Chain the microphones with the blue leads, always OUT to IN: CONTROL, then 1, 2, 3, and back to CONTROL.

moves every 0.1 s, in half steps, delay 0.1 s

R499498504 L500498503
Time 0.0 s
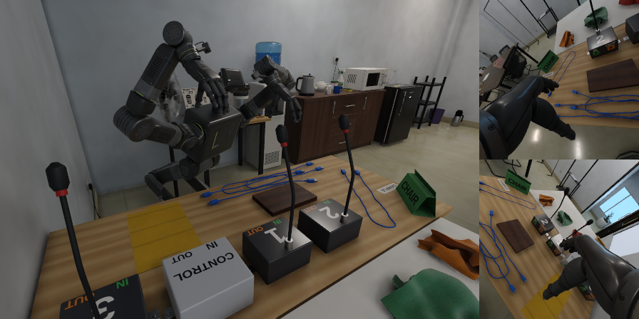C524 R477538437500600500581500441096t515488623i521606624m504606625r487607622l472604602e412552443 L544561496500600500419500559096t515512623i521394624m504394625r487393622l472396602e558534580

R496492505 L498492503
R495478506498500499500e496484502 L495478506498500499500e506502489
R494460508e495468504 L494460508e506496485
R493444510e494454505 L494446508e503484485
R494440508498500499500e502448504 L495438506498500499500e495476486
R498438503e505448504 L498438503e492472487
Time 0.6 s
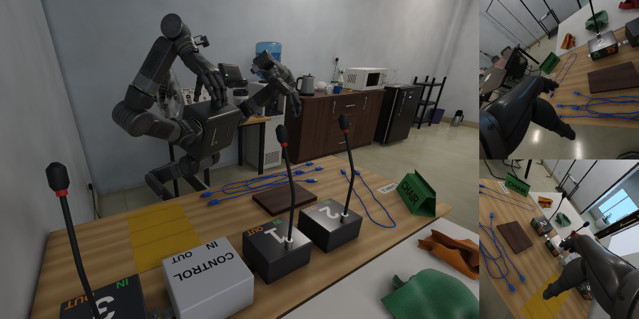C524 R476532438501600499581499441096t515488623i521606624m504606625r487607622l472604602e412547444 L543555497501600499419501559096t515512623i521394624m504394625r487393622l472396602e559532578

R500442500e505450504 L499442502e490470490
R502448501e502452504 L502450501e489468495
R500454503e499456504 L500456503e490468497
R500456503e499458504 L500456503e491470496
R500454503e499458504 L500456503e489470495
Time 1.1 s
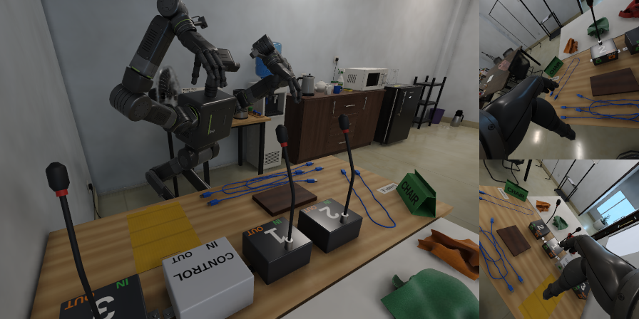C524 R475519438501600499581498441096t515488623i521606624m504606625r487607622l472604602e412535445 L543541497501600499419501559096t515512623i521394624m504394625r487393622l472396602e556525577

R502454501e501456506 L502456501e489470495
R502458501e499460504 L502460501500500500500e491472496
R503458502e500460503 L502458501e489472495
R503454502500500500500e502456504 L502454501e489472492
R503454502e504456505 L502456501500500500500e489474492
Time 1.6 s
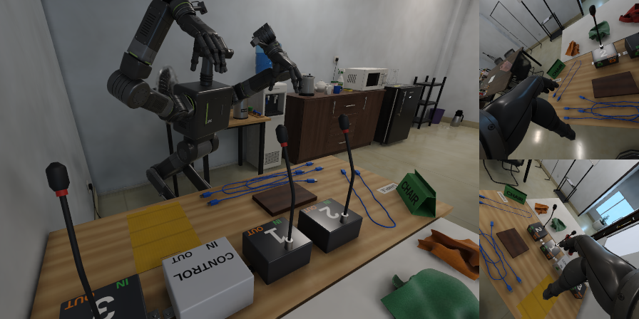C524 R476508438501600499581499441096t515488623i521606624m504606625r487607622l472604602e412522447 L543530497501600499419501559096t515512623i521394624m504394625r487393622l472396602e554516576

R504460501502500501500e505462503 L503464502502500501500e491484489
R504472501e499468502 L504474501e494492488
R506486499e496480499 L504486501e495504487
Le500510490
hold
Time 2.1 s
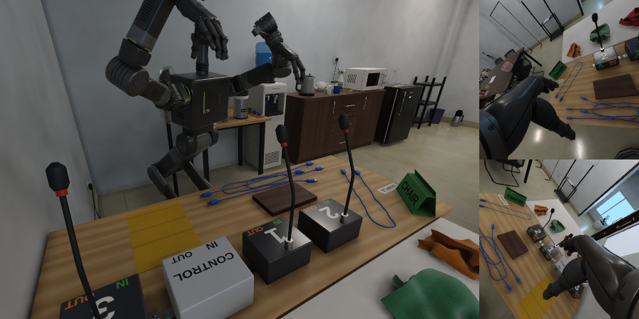C524 R477501437500600500581500441096t515488623i521606624m504606625r487607622l472604602e412516447 L544524496500600500419500559096t515512623i521394624m504394625r487393622l472396602e553515574

hold
hold
hold
L498496503 B501500500
B508500500
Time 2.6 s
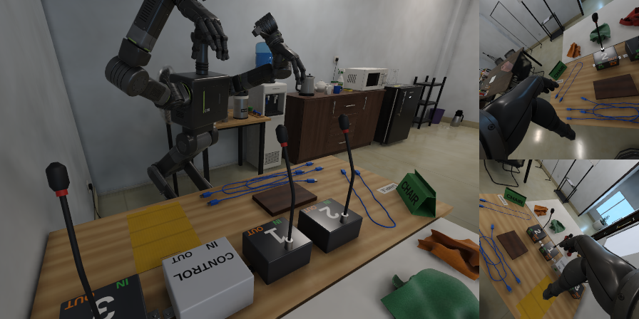C524 R477501437501600500581500441096t515488623i521606624m504606625r487607622l472604602e413516447 L544524496500600500419500559096t515512623i521394624m504394625r487393622l472396602e553515574

B520500500
B534499500
R512502494500500503500 B545499500
B553499500
B557499500
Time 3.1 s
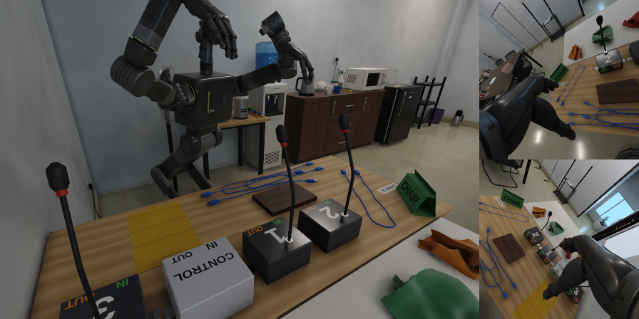C524 R486501431501600500581499441096t515488623i521606624m504606625r487607622l472604602e422516440 L553524490501600500419501559096t515512623i521394624m504394625r487393622l472396602e562515566

B558499501
B555500501
B549500500
B541499500
B529499500
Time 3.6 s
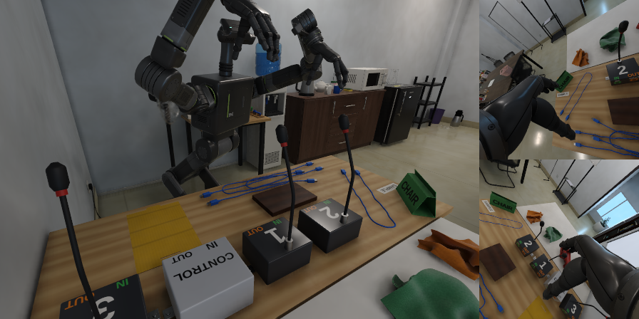C524 R512501412500600500581500441096t515488623i521606624m504606625r487607622l472604602e448516421 L579524471500600500419500559096t515512623i521394624m504394625r487393622l472396602e588515547

B516500500
hold
hold
hold
hold
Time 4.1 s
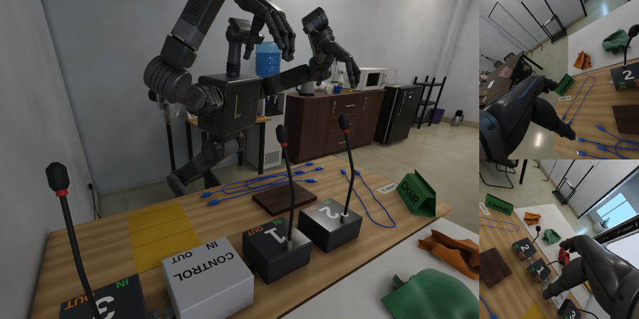C524 R515501409500600500581500441096t515488623i521606624m504606625r487607622l472604602e451516418 L582524468501600500419500559096t515512623i521394624m504394625r487393622l472396602e591515545

hold
hold
hold
hold
hold
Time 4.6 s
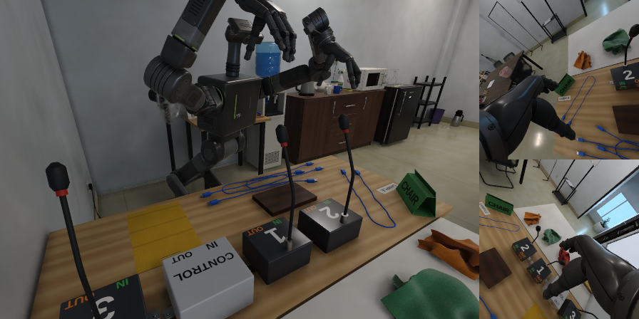C524 R516501408500600500581500441096t515488623i521606624m504606625r487607622l472604602e451516418 L583524467500600500419500559096t515512623i521394624m504394625r487393622l472396602e591515545

L499498504
R500498503
L500498503 E494508
E478530
E458557
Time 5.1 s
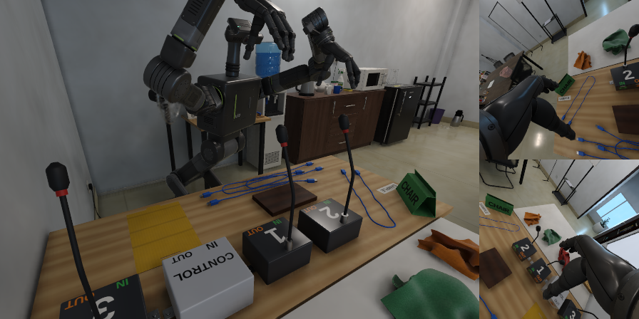C524 R516501408500600500581500441096t515488623i521606624m504606625r487607622l472604602e451516418 L583524468500600500419500559096t515512623i521394624m504394625r487393622l472396602e591515545

E445575
E449570
E465548
hold
hold
